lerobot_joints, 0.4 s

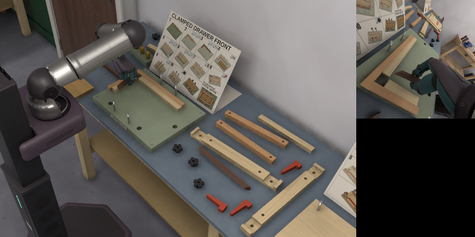R joints 8 78 60 93 -87 96 167, 486 137 87, 0 0 -100, 6 -100 0, 9, tips 15 34 124, 24 56 125, 6 59 125, -10 42 56, -22 42 51. Torso joints 830. Base. Camera -385 -1201 1440, 46 53 -71, 75 -66 0
{"j1.pos": 8.2, "j2.pos": 77.9, "j3.pos": 60.2, "j4.pos": 92.8, "j5.pos": -87.1, "j6.pos": 96.2, "j7.pos": 166.7, "grip.pos": 9, "thumb_x.pos": 15.1, "thumb_y.pos": 34.0, "thumb_z.pos": 124.2, "index_x.pos": 24.0, "index_y.pos": 56.0, "index_z.pos": 125.3, "middle_x.pos": 6.3, "middle_y.pos": 59.0, "middle_z.pos": 125.2, "ring_x.pos": -10.1, "ring_y.pos": 42.5, "ring_z.pos": 55.9, "little_x.pos": -22.0, "little_y.pos": 41.7, "little_z.pos": 50.6, "t1.pos": 829.8, "forward.pos": 0.0, "left.pos": 0.0, "turn_left.pos": 0.0}

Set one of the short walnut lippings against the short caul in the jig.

{"j1.pos": 9.0, "j2.pos": 78.6, "j3.pos": 59.0, "j4.pos": 92.7, "j5.pos": -86.3, "j6.pos": 95.4, "j7.pos": 168.8, "grip.pos": 0, "thumb_x.pos": 16.1, "thumb_y.pos": 42.4, "thumb_z.pos": 121.9, "index_x.pos": 23.0, "index_y.pos": 51.3, "index_z.pos": 123.5, "middle_x.pos": 5.7, "middle_y.pos": 54.8, "middle_z.pos": 123.0, "ring_x.pos": -10.2, "ring_y.pos": 43.0, "ring_z.pos": 55.8, "little_x.pos": -21.5, "little_y.pos": 41.3, "little_z.pos": 50.9, "t1.pos": 829.5, "forward.pos": 0.0, "left.pos": -0.1, "turn_left.pos": 0.0}
